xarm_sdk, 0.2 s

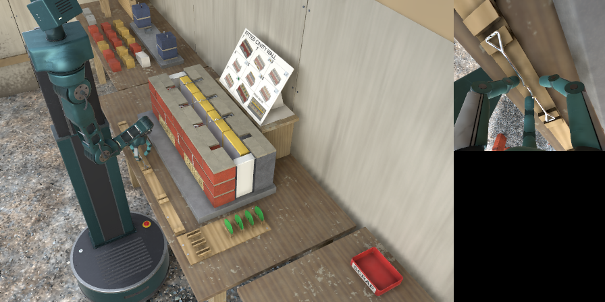R -93 234 784, 0 0 -100, 88 48 0, 40, tips 0 -29 152, 25 14 152, -24 14 152. Base. Camera 1457 -116 2245, -64 35 -68, 48 88 0
arm.set_servo_cartesian([-92.8, 234.1, 784.0, -179.8, -0.1, 118.8])
arm.set_gripper_position(231)
arm.move_thumb(0.0, -28.7, 152.1)
arm.move_index(24.6, 14.2, 152.1)
arm.move_middle(-24.2, 14.0, 152.0)
base.move(0.0, 0.0, 0.0)

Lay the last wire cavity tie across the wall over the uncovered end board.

arm.set_servo_cartesian([-92.7, 233.9, 784.2, -179.8, -0.1, 118.9])
arm.set_gripper_position(203)
arm.move_thumb(0.0, -24.2, 152.1)
arm.move_index(20.3, 11.5, 152.1)
arm.move_middle(-19.6, 11.4, 152.0)
base.move(-0.2, 0.0, 0.0)
